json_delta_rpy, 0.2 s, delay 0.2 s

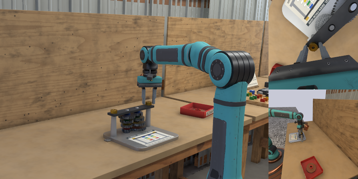R 577 -202 141, 0 0 -100, 60 80 0, 38. Camera -459 1051 525, 66 -73 -20, -74 -67 3

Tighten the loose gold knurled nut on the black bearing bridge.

{"arm": {"position": {"x": 0.9, "y": -0.3, "z": -0.4}, "rotation": {"roll": 0.1, "pitch": -0.4, "yaw": 24.0}}}
